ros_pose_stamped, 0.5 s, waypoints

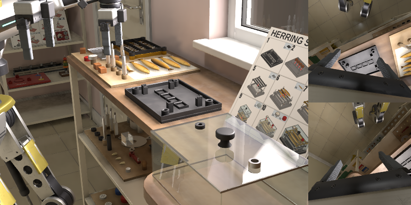R 292 -176 270, 0 0 -100, 0 100 0, 110. L 384 122 201, 0 0 -100, 0 100 0, 110. Base. Camera 809 -1156 539, -21 91 -37, 98 22 -3
right_pose: {position: {x: 0.2922, y: -0.1761, z: 0.2699}, orientation: {x: -0.001, y: -1.000, z: -0.002, w: 0.000}}
right_gripper: {position: 0.1100}
left_pose: {position: {x: 0.3844, y: 0.1217, z: 0.2011}, orientation: {x: -0.001, y: 1.000, z: 0.000, w: 0.001}}
left_gripper: {position: 0.1100}
base: {forward: 0.0000, left: 0.0000, turn_left: 0.000}

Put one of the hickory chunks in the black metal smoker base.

right_pose: {position: {x: 0.2934, y: -0.1749, z: 0.2698}, orientation: {x: -0.001, y: -1.000, z: -0.002, w: 0.001}}
left_pose: {position: {x: 0.3848, y: 0.1220, z: 0.2007}, orientation: {x: -0.001, y: 1.000, z: 0.000, w: 0.000}}
base: {forward: 0.0983, left: 0.0115, turn_left: 0.234}
